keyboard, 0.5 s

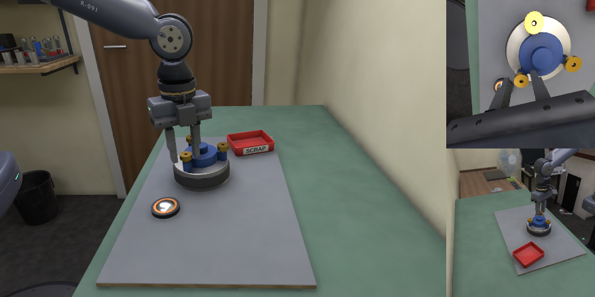R -85 270 503, 1 100 0, 90 -1 43, 36. Camera 365, -1 46 89, 100 3 0

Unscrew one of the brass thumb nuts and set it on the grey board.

> d1 e27 x24
